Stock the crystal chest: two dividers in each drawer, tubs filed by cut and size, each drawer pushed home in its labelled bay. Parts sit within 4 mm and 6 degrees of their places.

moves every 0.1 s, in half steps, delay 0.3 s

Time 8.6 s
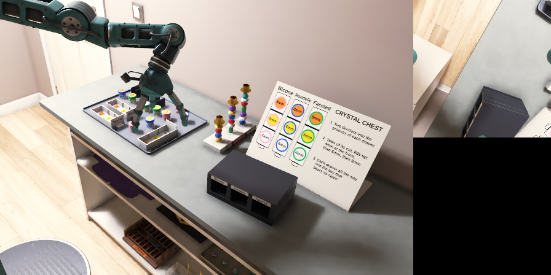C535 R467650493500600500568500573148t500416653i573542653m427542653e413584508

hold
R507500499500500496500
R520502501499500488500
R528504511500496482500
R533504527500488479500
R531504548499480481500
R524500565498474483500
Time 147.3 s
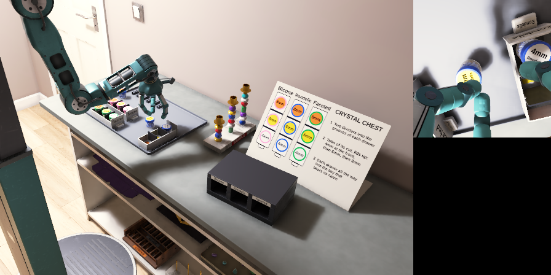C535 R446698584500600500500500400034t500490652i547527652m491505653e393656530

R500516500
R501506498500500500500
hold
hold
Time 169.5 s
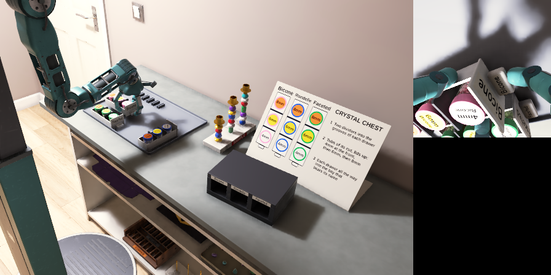C535 R424703599486598513477510403064t500461652i534520652m464521654e384657526

R534484403498516499500
R537486402498516499500
R538490400499516497500
R538494400497516496500
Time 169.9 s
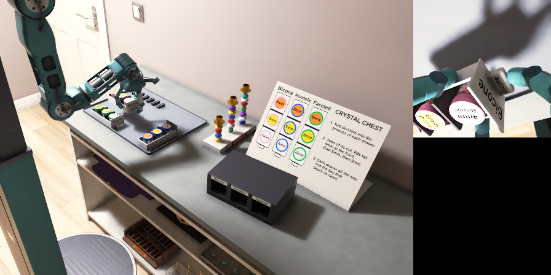C535 R430694582488598514468510406064t500461652i534520652m464521654e380658521

R535496401496516498500
R533496400498518499500
R533498397498520499500
R533500397498520499500
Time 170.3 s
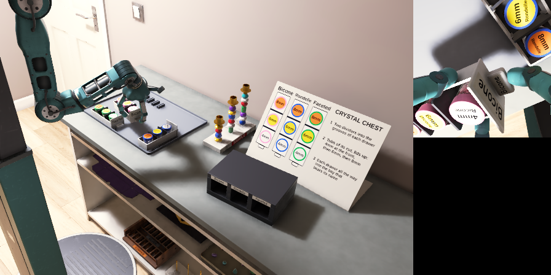C535 R437692564491599515459510409064t500461652i534520652m464521655e376658519

R532502399498520499500
R530504398498522499500
R531504396496522498500
R529504395497522501500
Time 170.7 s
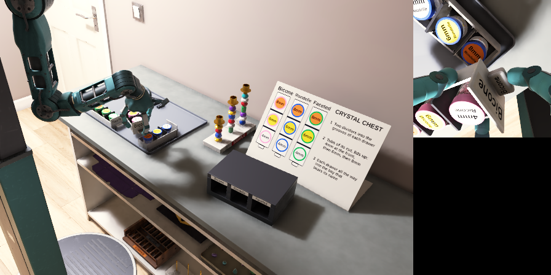C535 R445692541494599516446510417064t500461652i534520652m464521655e376658521

R528506397497524501500
R528506397498526499500
R526506396498526499500
R526508396500526500500
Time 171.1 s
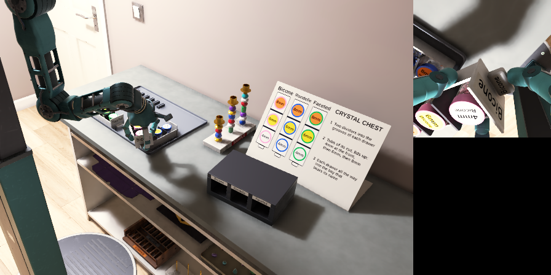C535 R451692519497599515433509427064t500461652i534520652m464521655e382658520

R529508395500526500500
R528506397500528500500
R530506398500530500500
R532508399500530500500
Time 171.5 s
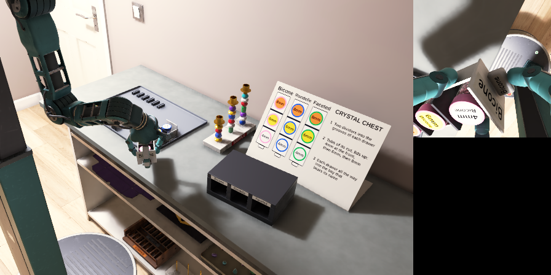C535 R456694498500599516420510441064t500461652i534520652m464521655e389657514

R533508400500532500500
R537508402500534500500
R545508404500534500500
R552508408500534500500
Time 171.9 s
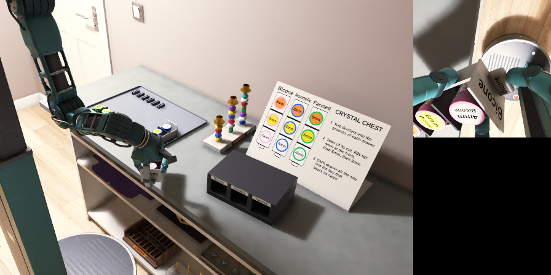C535 R463696477504599516409510460064t500461652i534520652m464521655e397654504

R562508415503536499500
R568508425503538499500
R578508440503536499500
R580510457503532499500
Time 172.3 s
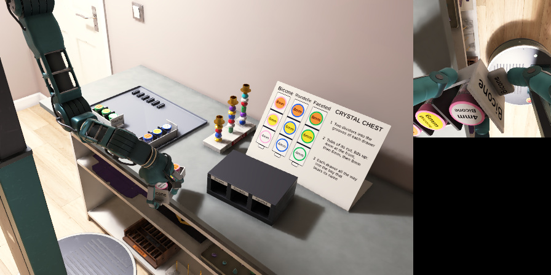C535 R472698459507598516402510480064t500461652i534520652m464521655e404650495

R568518475501522498500
R550526488499514497500
R526526498499508497500
R509520500
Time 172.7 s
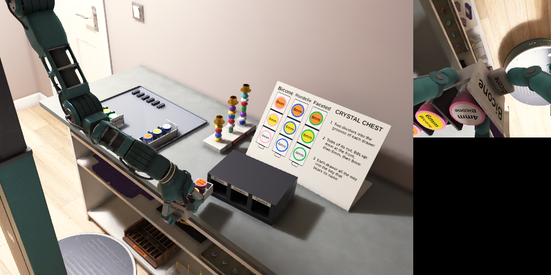C535 R489701447510598517401509506064t500461652i534520652m464521655e418640484

hold
R499502502
hold
hold
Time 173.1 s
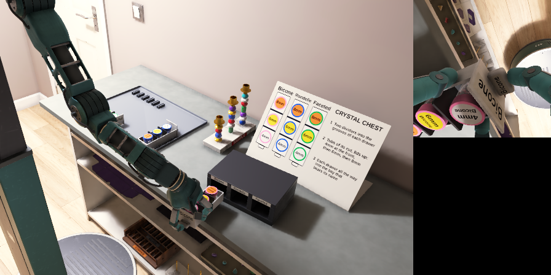C535 R492705447512598516401510510064t500461652i534520652m464521655e421637483

hold
R503500504502500501500
R505502507504500502500
R506504510504500502500
R506502510504500500500
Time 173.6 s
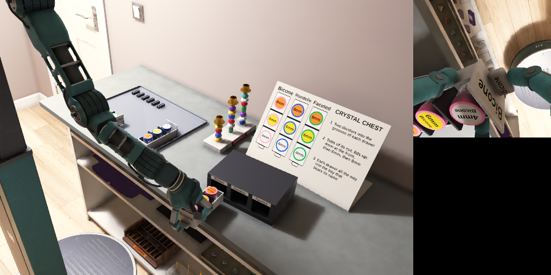C535 R492705447512598516401510510064t500461652i534520652m464521655e420638483

R507502508
R507500508502500501500
R506500510502500501500
R506500510
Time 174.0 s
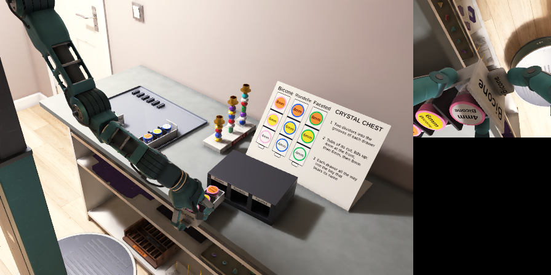C535 R494706449511598519401509510064t500461652i534520652m464521655e422636483

R506500510
R506498510
R506498510
hold
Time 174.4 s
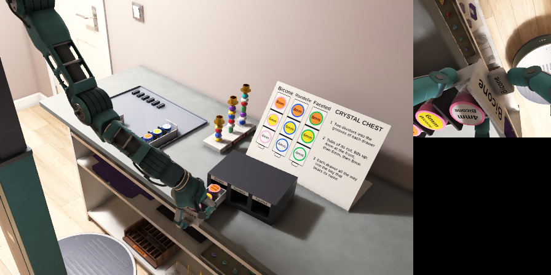C535 R495707451510598520401508510064t500461652i534520652m464521655e423636483

R501500503
hold
hold
R503498506
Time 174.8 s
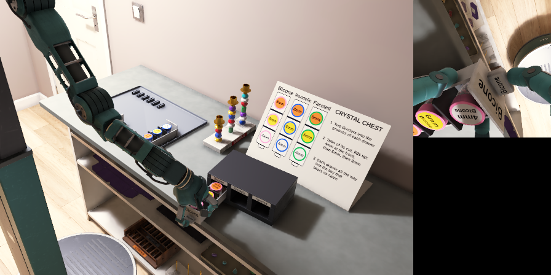C535 R496707452510598520401508510064t500461652i534520652m464521655e423636484

R510498515
R519500528
R527500539
R531500544
R533500545
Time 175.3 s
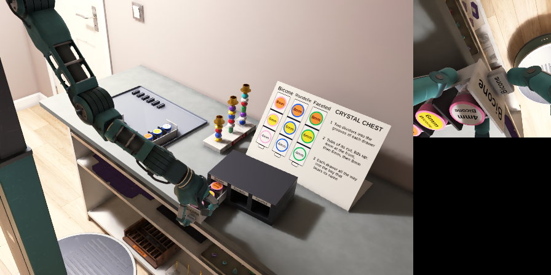C535 R497707454510598520401508510064t500461652i534520652m464521655e424636485

R531500544
R528500540
R521498532
R514498521
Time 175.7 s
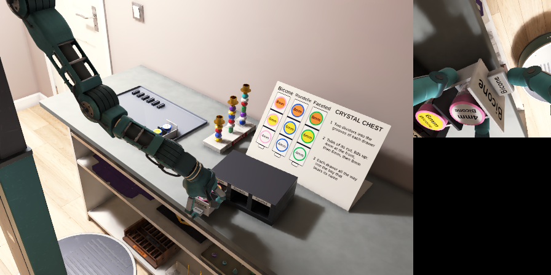C535 R503707462510598520401508510064t500461652i534520652m464521655e427636489

R506500510
hold
hold
hold
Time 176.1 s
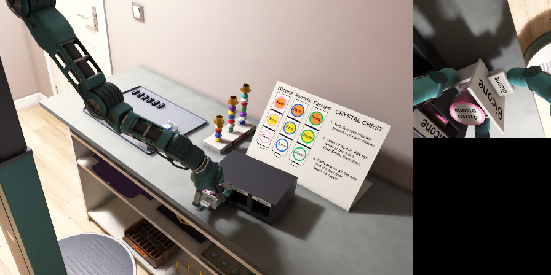C535 R508707469510598520401508510064t500461652i534520652m464521655e429636492

Rt500483499i508505500m489506500
Rt500476498i513507499m484509499
Rt500475498i515509499m483510499
Rt500492500i506503500m494504499
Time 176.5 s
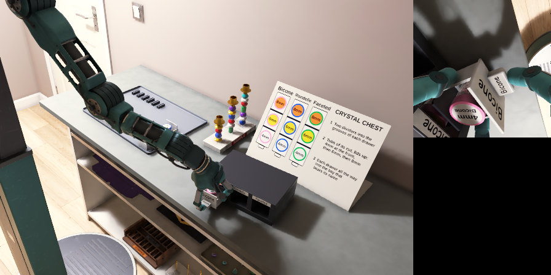C535 R508707469510598520401508510064t500461652i534520652m464521655e429636492

Rt500507501i497499500m503498499
Rt500512502i494496501m507496499
Rt500509501
hold
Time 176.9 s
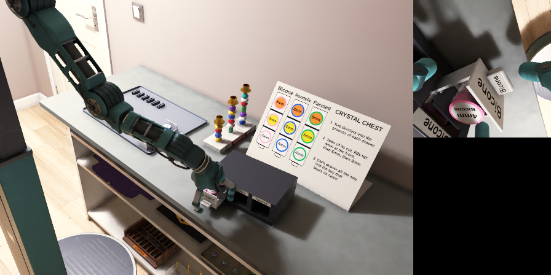C535 R508707469510597520401509510101t500437651i547527652m449529654e429636492

Rt500502500
hold
hold
hold
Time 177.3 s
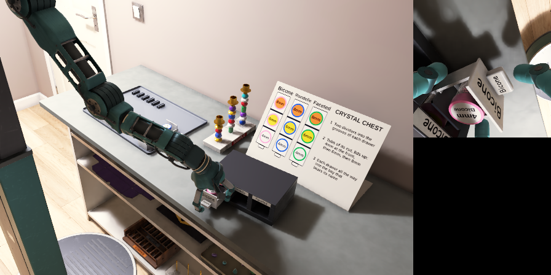C535 R508707469510597520401508510083t500449652i541523653m456526653e429636492

R493502492498500499500
R487504482498498499500
R479506468496498498500
R473508458496496498500
R466510454496494500500
R464508458496492500500
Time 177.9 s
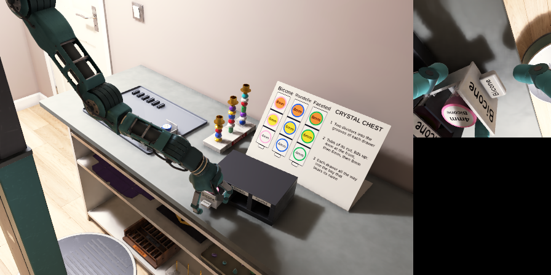C535 R506708466511598518401509509083t500450652i541523653m456526653e428636491

R459506467498486499500
R454504480500480500500
R454502498500480500500
R462502516500484500500
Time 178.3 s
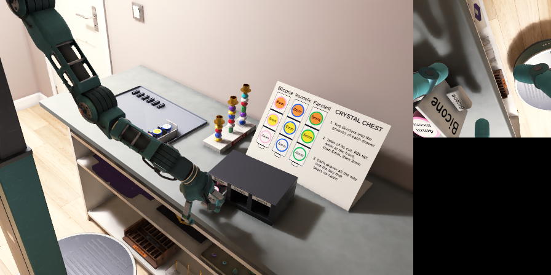C535 R499710458511598516401510504082t500450652i541523653m456526653e425637488

R484502525500490500500
R504500530
R517500532501498503500
R521500529
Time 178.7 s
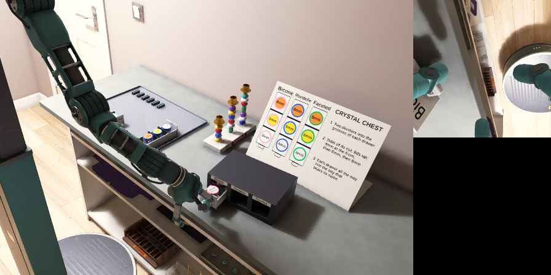C535 R491710458509598518401511491082t500450652i541523653m456525653e419641488

R521500525500500500500
R520500527
R517500527
R516500525
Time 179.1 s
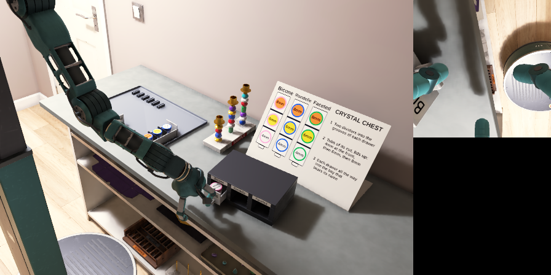C535 R494710464508598518401510490082t500450652i541523653m456525653e420641490

R511500517
R508500511t500499500
R505500507
hold
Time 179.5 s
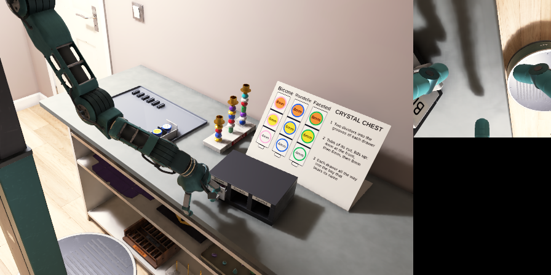C535 R498710469508598518401510490082t500450652i541523653m456525653e421642493

R501498503
hold
hold
R502500501
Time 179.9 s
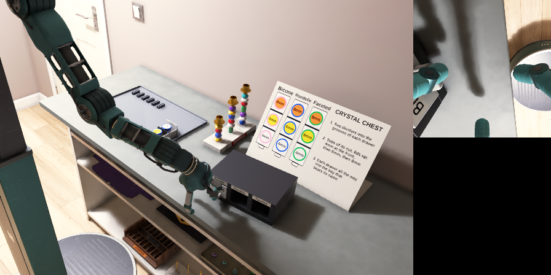C535 R498710471508598518401510490082t500450652i541523653m456525653e422642494

hold
Rt500499501
R498500499
R492500489
R485496481t500498500
R484474475t500500499
R483454477
R490452485
